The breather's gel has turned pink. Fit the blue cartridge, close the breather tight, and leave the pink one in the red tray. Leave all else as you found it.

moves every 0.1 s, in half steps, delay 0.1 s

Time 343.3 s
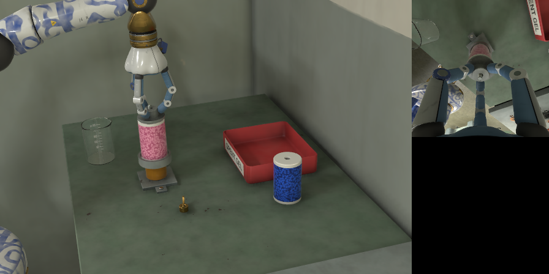C526 R463628560500600500565500424028t500478646i520511646m480511646e386585543

R500460500
R500448497500502500500m511493495
R499444494500504500500
R497440485500512500500t500511496i487493494m513492494
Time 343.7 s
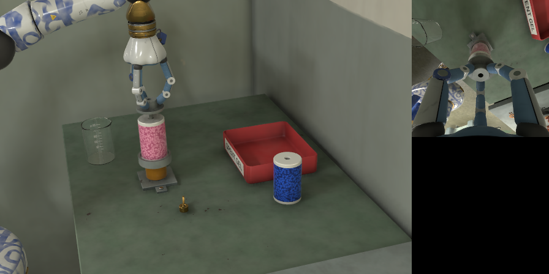C526 R463621560500600500565500424028t500479646i519511646m481511646e387583541

R492440465500520500500t500512495i485492493m515491493e501464467
R486460435502522501500t500513494i483491491m516490491e477456471
R477480407502522501500
R475498395500526500500
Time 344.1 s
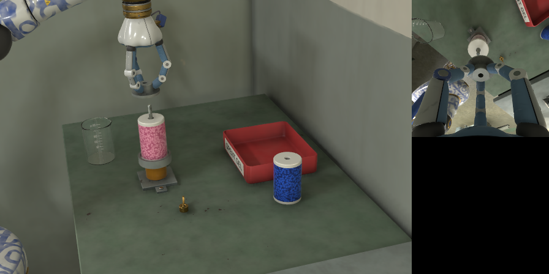C526 R461610552500600500555500417027t500479646i519511646m481512646e387576536

R475512395498528499500i483491492
R478536403497532500500
R481560418499532502500
R487586440499532502500
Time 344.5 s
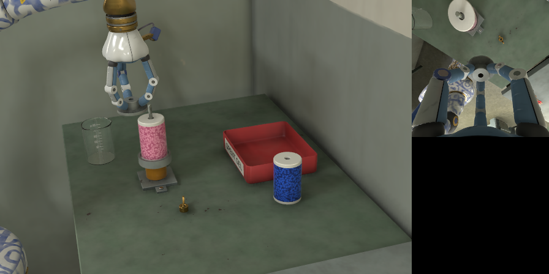C526 R456613531500600501538501407027t500479646i519511646m481511646e378571534

R491600460497528500500
R495608478497526500500
R498608490498524499500
R498608496498524499500e504548539
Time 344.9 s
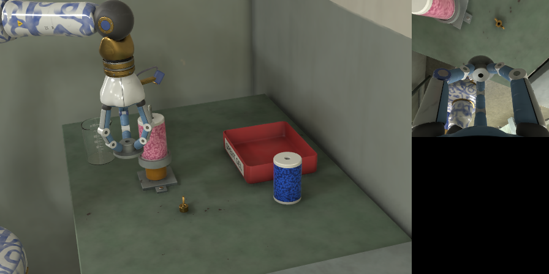C526 R454633522499600501518501402027t500479646i519511646m481511646e376575539

R498608499498524499500
R500602500498522499500
R500590500500518500500
R500570500500514500500
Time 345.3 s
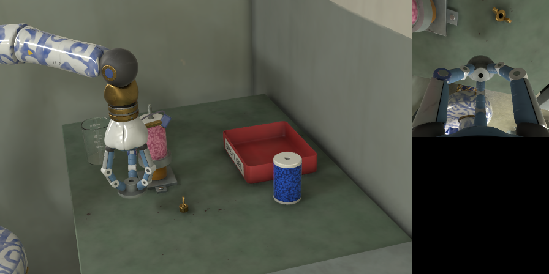C526 R454656522500600500501500400027t500479646i519511646m481511646e378585546

R498550499500510500500
R497532500
R500524500
R500514500
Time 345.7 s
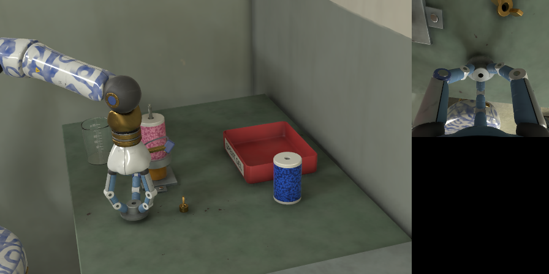C526 R454667522499600500493500400027t500479646i519511646m481511646e380590549

R500504500
hold
hold
Rt500506497i491496496m508494496
R500500500t500500501i499500500m501500500
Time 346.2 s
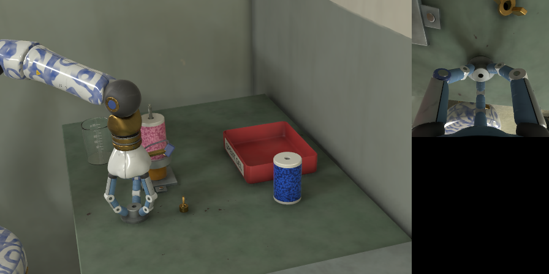C526 R454669522500600500493500400027t500479646i519511646m481511646e380591549

R500498500t500499500i501500500m499500500
R502494501t500499500i501501500m499501500
R502476501t500498499i502501500m499501500
R500452500501500498500t500498500i502501500m498501500
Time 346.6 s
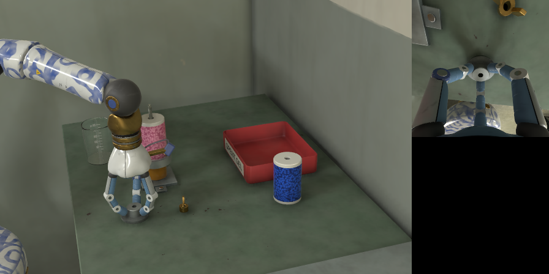C526 R454668522500600500493500400031t500477646i521512646m479513646e380590549

R498428499512502494500t500491500i507504500m493504500e482462481
R498410496522504489500t500486500i512507500m488507500e480446468
R498398496528504487500t500482500i516509500m484509500e476434457
R498394499531504487500t500481500i517510500m483509500e474432453
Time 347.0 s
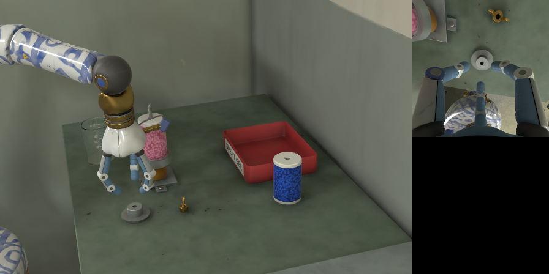C526 R454652522505599510492511401051t500466646i529517646m471517646e376583545

R499394502531504487500t500481500i517510500m483509500e473438450
R499396507531506487500e471446453
R501410521533506485500t500493500m493504500e471458459
R504424537534504486500e470466468
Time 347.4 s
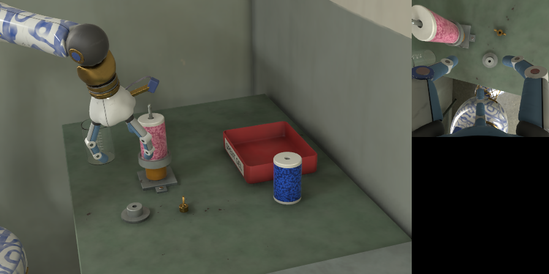C526 R454630523516593532490533406093t500445646i547527646m453527647e370570535

R506446556534504486500e469478478
R509468569534504484500e468488489
R509488584534506484500e469498500
R510506596531504487500e472506509
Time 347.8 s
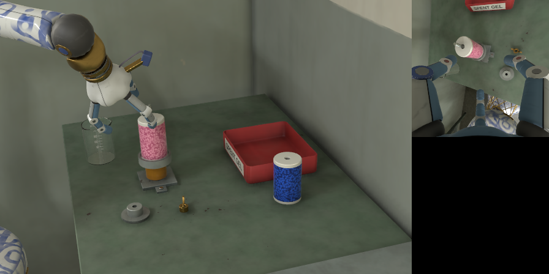C526 R456619536527581552493556417096t500444646i548528646m452528647e364565531

R513526598528504487500e480512515
R512542587526504487500e491514518
R513560564516502493500e505518522
R513576541e519526528
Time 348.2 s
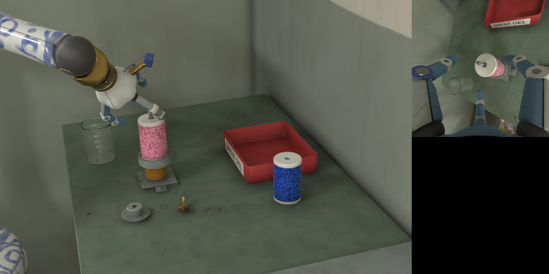C526 R459625555535567566496571430096t500444646i548528646m452528647e360567533

R513576526501502498500e523528526
R509564518e520524524
R506550512e516520518
R505538509e514518514
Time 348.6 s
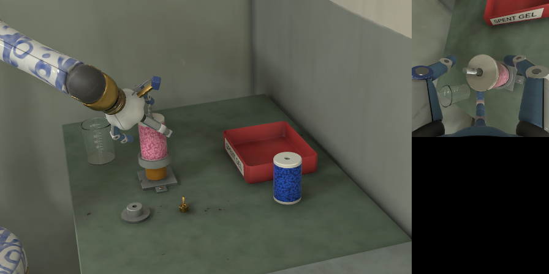C526 R461639561536566566496572431096t500444646i548528646m452528647e364572539

R503522505
hold
hold
hold
Rt500504500i497498500m503499500
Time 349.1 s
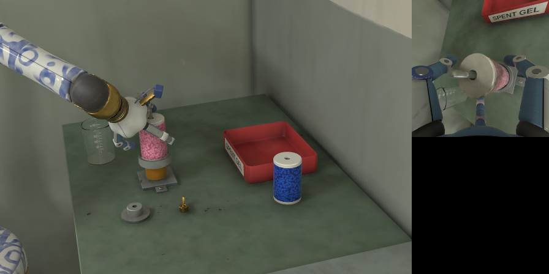C526 R462643562536566566496572431096t500444646i548528646m452528647e366574541

Rt500506500i495497500m504498500
Rm504497500
Rt500504500i495497500m504497500
Rt500504500i495497500m504497500
Rt500504500i495497500m505498500
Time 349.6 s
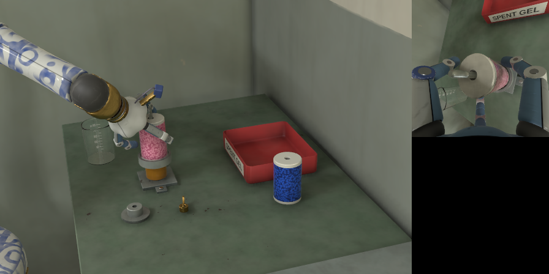C526 R462643562536566566496572431084t500450646i543525646m456525647e365574541

Rt500505500i495498500m505498500
Rt500505500i496498500m504498500
Rt500505500i500500501m504497500
Rt500505500i501500500m504497500
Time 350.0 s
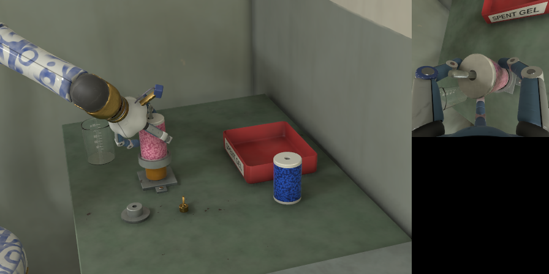C526 R462643562536566566496572431073t500456646i539522646m461523647e366574541

Rt500505500m504497500
Rt500500501m504498500
Rt500502500i497499500m503499500
Rt500507498i491495499m508496498
Rt500512497i485492497m514493496
Rt500513497i484491497m516491496
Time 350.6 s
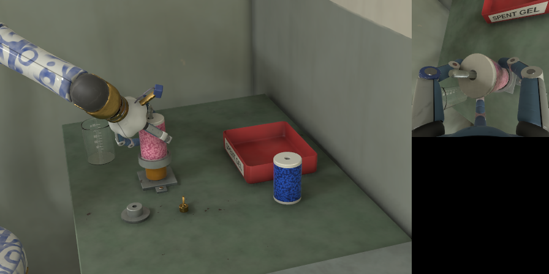C526 R462643562536566566496572431069t500459647i539523646m464520647e365574541

R498498499t500510498i483491496
R498484499m513495497
R500466497i482490496m512497497
R500446497
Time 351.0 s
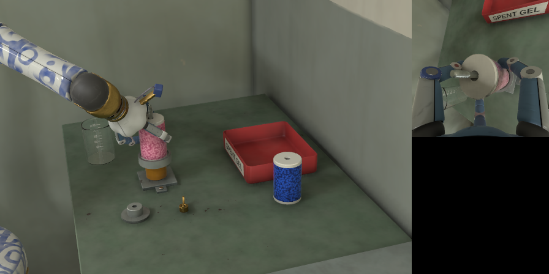C526 R462642562536566566496572431061t500465646i538523647m468516646e365574540

R500434497i483488495m513497496
R501426496e484480482
R500418497m514498497e484482482
R500416497e487482482
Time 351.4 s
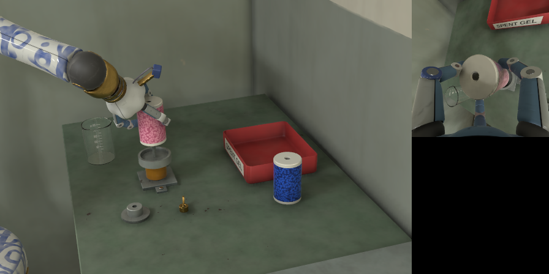C526 R462630562536566566496572431061t500465645i538522647m468517646e362570537

R500414497e488482480
R501416498t500504499m515498496e492484481
R500424500e495486483
R500442500i483490496m516498496
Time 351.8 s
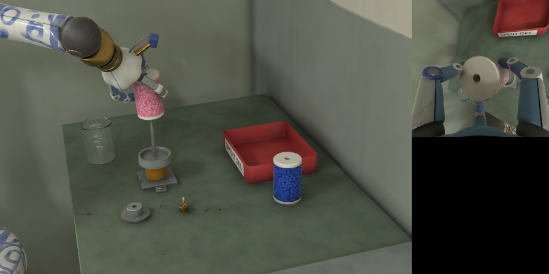C526 R462613562536566566496572431059t500468645i538522647m468518646e359567533

R501462498i484491496m516499496
R501480498t500502500i483492496
R500492500
Ri482492496
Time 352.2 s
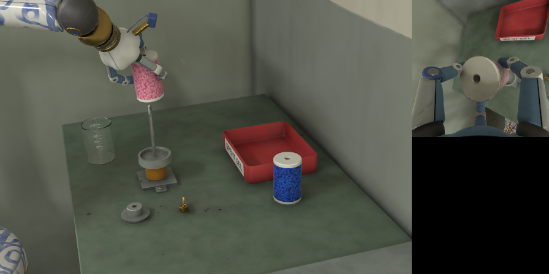C526 R462604562536566566496572431059t500468645i539521647m469519646e359565531

hold
R503498500i482493496
R520500504500502500500
R542500506499506502500
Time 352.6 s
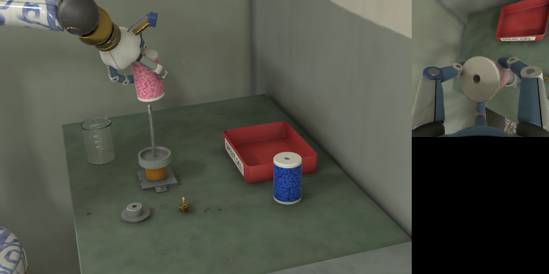C526 R462604562536566566496572431060t500468645i539522647m469519646e359565531

R568504511497512503500e555522518
R587510514497516503500t500501500i481493496m515498496e570532525
R597520517496516502500e578538524
R598526515497516500500e580542521
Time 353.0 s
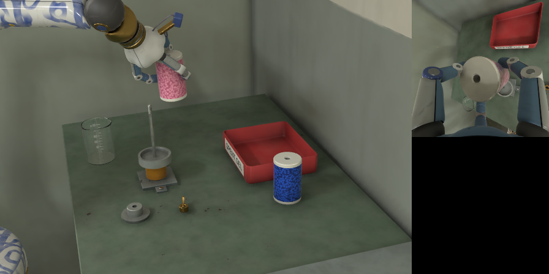C526 R477606565539568562488571430060t500468645i539522647m469519646e370569534

R598534515499518502500
R596540515499518502500i481494496
R594546514497516500500
R594550514497516500500t501501500
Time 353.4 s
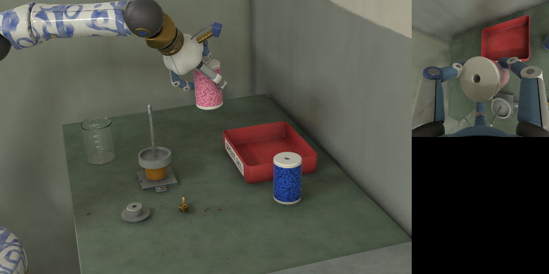C526 R498614568545570556478569431060t500468645i539522647m469519646e387578537

R591554514499516502500
R590554516499516502500
R587558516497516500500i481494495
R583564515497516500500
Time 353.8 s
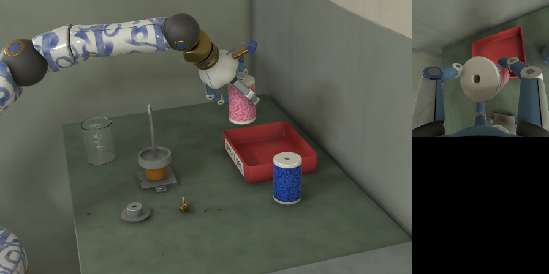C526 R517626571549572549469567432060t500468645i539522647m468519646e404591536

R570574515500514500500t501500500
R559582517500510500500t501500500
R540584517t501500500i481495496
R523580513t501501500
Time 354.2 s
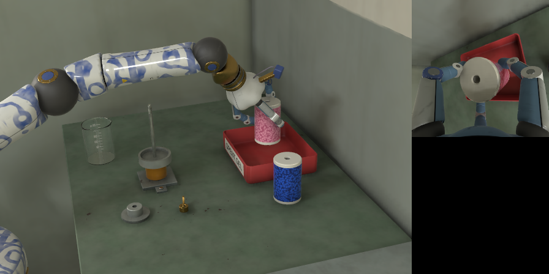C526 R531643574551574544463565434060t500467645i538522646m468519646e419605531

R510562510t501501500
R505544507t501501500
R503528503i481494496
R500522500
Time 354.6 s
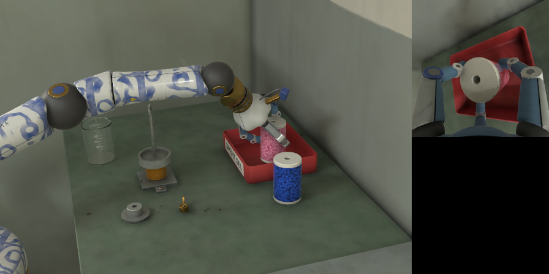C526 R534655576552573544463566435060t500467646i538523646m468519646e422613530

R498512499t501500500m516497496
Ri481495496
hold
hold
Ri490498499m508499499
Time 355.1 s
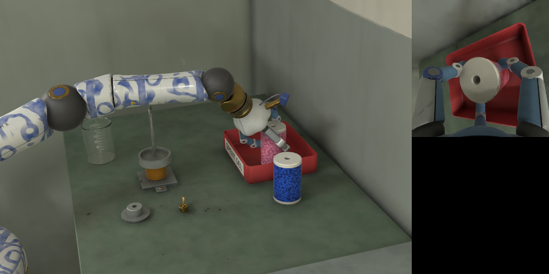C526 R534658576552573544463566435060t500467646i538522646m468519646e421614531

Ri500500501m500500501
Rt500499500i501500500m499501500
R502498501t500498500i501501500m499501500
Rt500497500i501501499m498502499
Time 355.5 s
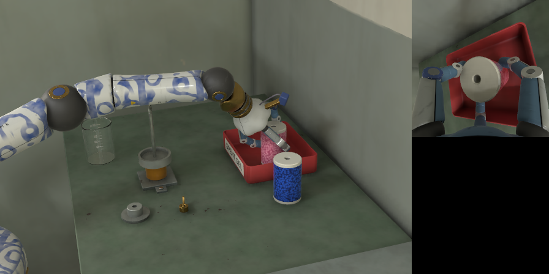C526 R533658576552573544463566434062t500467646i540523647m467519647e421614531

Rt500496500i501501500m498502500
R498498499t500488501i506504500m492504500
R498492499t500483501i511506500m488506501
R494476495t500483501i510506500m488506501
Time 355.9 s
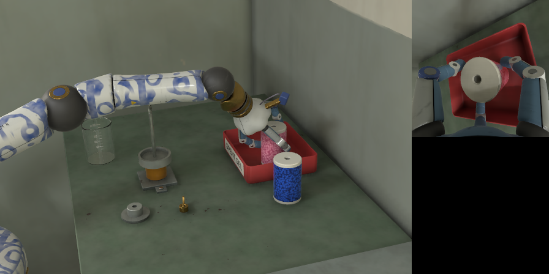C526 R533657576552573544463566434075t500458646i544525647m462522646e422614531

R489456491i506503500m492505500
R481430485i501501500
R479414478501504498500i498499500
R481408469502514494500i497499500m499500500
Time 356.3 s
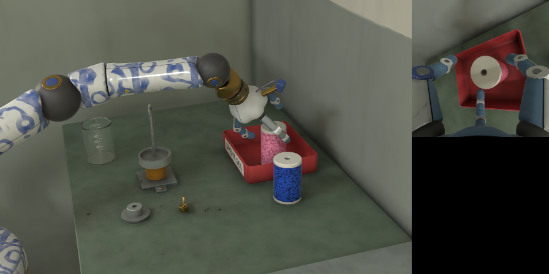C526 R531647574552573544463566435098t500444647i551530647m452528647e419609532

R487416459503522490500
R493440435504526488500e452466528
R499464412504524488500
R503486397503522490500
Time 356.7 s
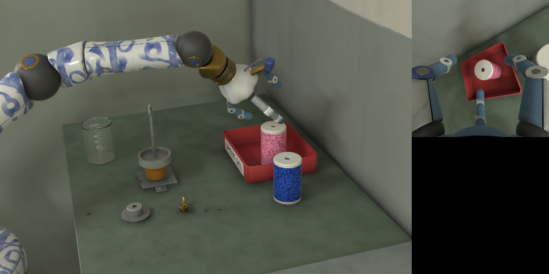C526 R529631563563567538459571443096t500444647i549529647m451528647e410599537

R504498393502520491500
R505510399502520491500
R505516414502520491500
R503518436502518491500
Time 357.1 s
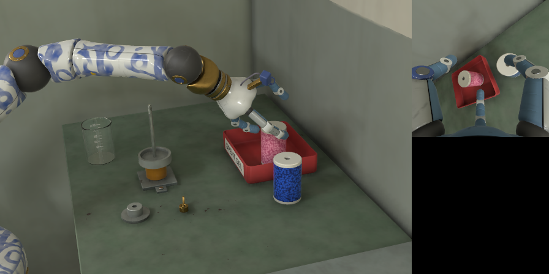C526 R530631541573562530456575451096t500444647i549529647m451528647e405594538

R503516458502514494500
R499510479
hold
hold
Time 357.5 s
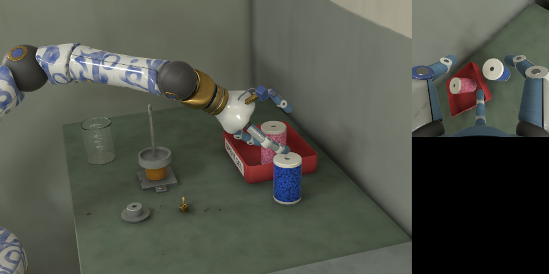C526 R531634533577559525455578456096t500444647i549529647m451528647e404594539

hold
R507520501e505520507
R513544503498502499500e514532508
R521568506e518538507
R522576508e523542503
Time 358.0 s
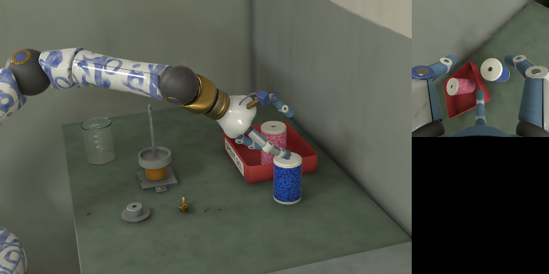C526 R532638534577559524455577455096t500444647i549529647m451528647e405598540

R522576505e525536497
R519566505e523518490
R515548504e519510489
R510538503e514516496
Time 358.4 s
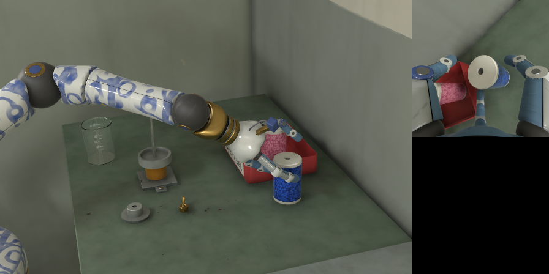C526 R537653535577559523455577455096t500444647i549529647m451528647e410604539

R506522502
hold
hold
hold
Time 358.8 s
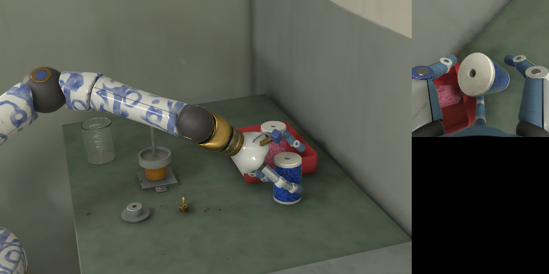C526 R538659536578559523455577455096t500444647i549529647m451528647e412607539

hold
Rt500504500i496497500m504498500
hold
Rm504498500
Rt500502500i496498500m504498500
Rt500502500i496498500m504498500
Rt500504500i496498500m504498500
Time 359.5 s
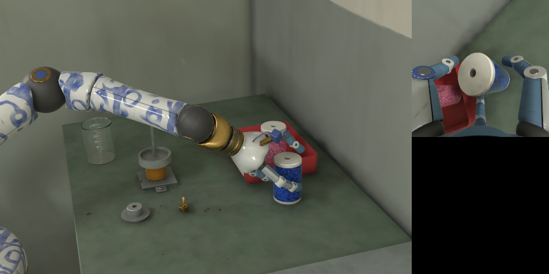C526 R538659536578559523455577455087t500448647i545526647m456526647e412607539

Rt500504500i496498500m504497500
Rt500505500i496497500m504497500
Rt500505500i496497500m504497500
Rt500505500i496497500m505498500
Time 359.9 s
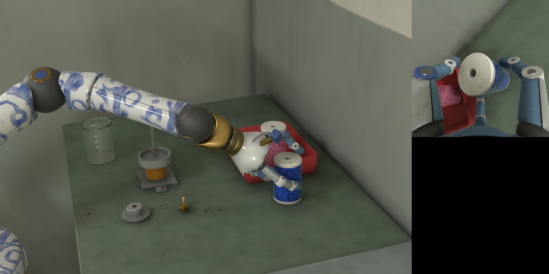C526 R538659536578559523455577455079t500452647i541524647m460523647e412607539

Rt500505500i495498500m505498500
Rt500505500i499500500m505498500
Rt500502500m500500499
Rt500504499i493496499m506497499
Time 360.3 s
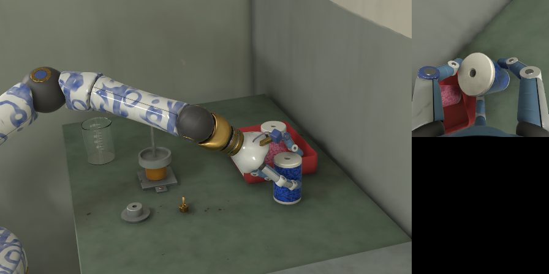C526 R538658536578559523455577455069t500458647i538522647m464521647e412607539

Rt500509498i486492497m512493497
Rt500513497i481490495m517491496
R500488500
R500468500
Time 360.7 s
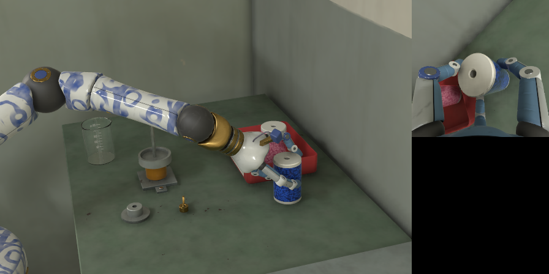C526 R538658536578559523455577455064t500461646i537521647m466519646e412607539

R498440499500494500500t500508498i484490496m516494496
R498416499500488500500t500502499i482490494m518496495
R500400497499484502500i481490495m518497495
R500394497499484502500t500502500i482492495m518498495
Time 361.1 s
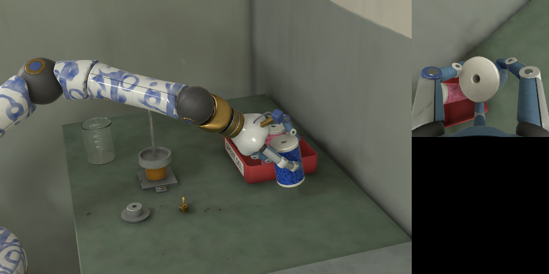C526 R538645536576559528457577453059t500467645i537520646m466516646e411601536

R500390497499482502500i483494496m518499496
R498390499500482500500
R492392501502482501500i482494496m518499496
R481394505500480503500
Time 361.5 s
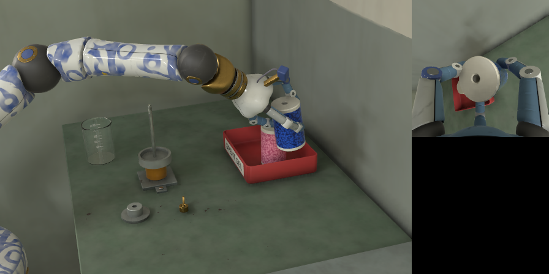C526 R538623536572560536463576447059t500467645i537520647m467518646e413591529

R461402510499478502500m518499495
R441418516499474502500t500501500i481494495
R421442528499474502500
R410468532499476502500
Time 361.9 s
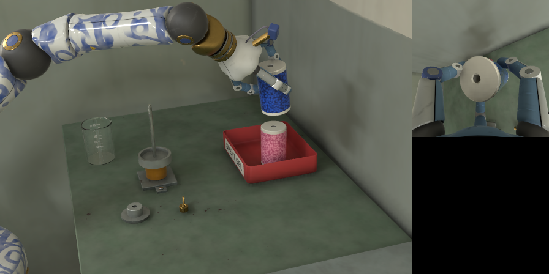C526 R528604539564561547471575441060t500467645i538520647m468519646e410582523

R401488536500478503500i480495495e426460525
R398498534500480503500t501500500m518499495e421464524
R397502535499480502500
R397502535499480502500m517499495
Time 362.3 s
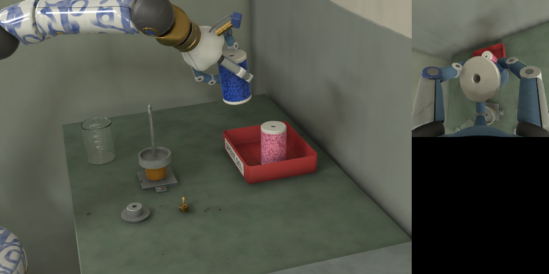C526 R507601546556561556480575437060t500467645i538521647m467519646e395573527

R397500535497480503500m517498496
R397502535497482503500i480495495
R396502537499482504500i480496495e420476500
R397502535499480504500m518497495
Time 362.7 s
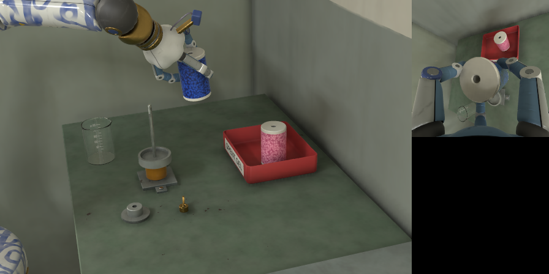C526 R486601553548562562488575434060t500467645i537521646m467520646e378566528

R404504533497480503500i480496495
R411508531499484502500m518498495
R427514526499488502500
R452522518499490502500t500499500i480496495e466502504
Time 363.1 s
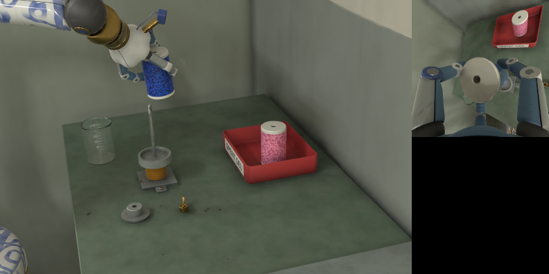C526 R466602560539563567495574433061t500467645i537522646m467520646e363562526

R478520508m518497495
R490512502i480496495
hold
hold
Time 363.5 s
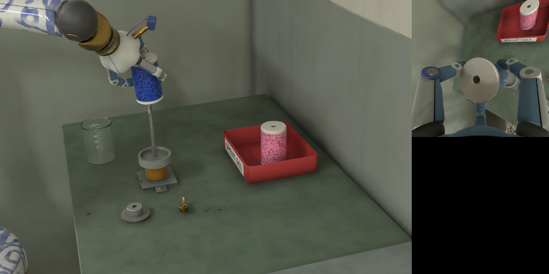C526 R462606562537563568497574433061t500465645i536522646m466520646e358562527

hold
R503504503489500507500
R505510507483500512500
R508514506485500509500
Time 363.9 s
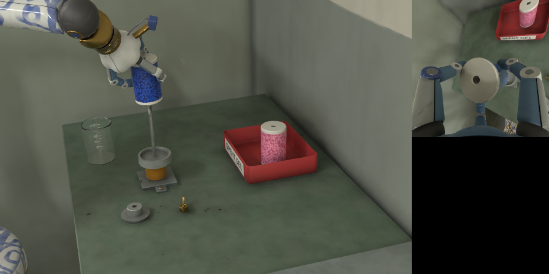C526 R462606562536566566496572431061t500465645i536522646m466520646e359562527

R503516503
R500516500
R500516500
hold
